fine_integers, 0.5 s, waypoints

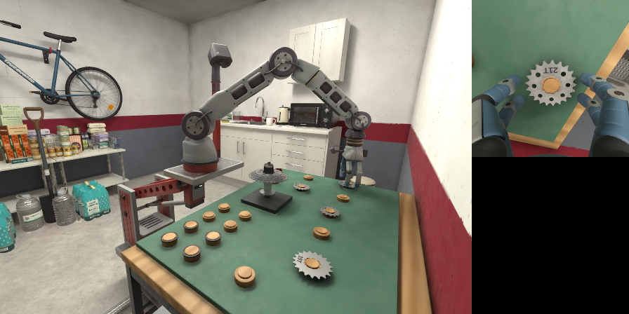R 862 329 49, 0 1 -100, -37 93 1, 89, tips 18 -53 147, 18 52 147, -18 52 147, -18 -52 147. Camera 994 -657 359, -59 77 -24, 80 61 1
86232,32937,4852,-5946,30803,125,8922,1832,-5283,14682,1842,5239,14660,-1842,5236,14679,-1842,-5220,14672

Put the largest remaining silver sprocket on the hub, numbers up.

86305,33054,3109,-5930,30736,49,8595,1832,-4883,14682,1842,5039,14660,-1842,5190,14667,-1842,-5188,14660
